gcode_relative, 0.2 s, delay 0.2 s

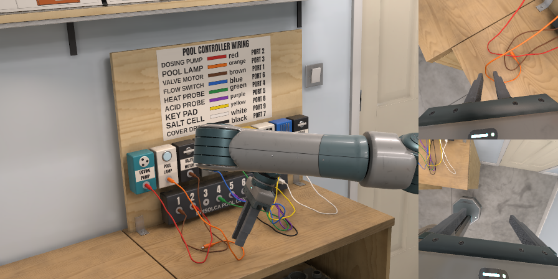R 424 -377 560, 0 0 -100, 0 -100 0, 128. L 525 408 71, 16 39 -91, 92 -38 0, 30. Base. Camera -643 1184 783, 82 -49 -29, -53 -85 -5

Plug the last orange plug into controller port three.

T2 G91 G1 X-4.2 Y-3.8 Z21.5 A-0.1 B-0.2 C-4.0 S30.1
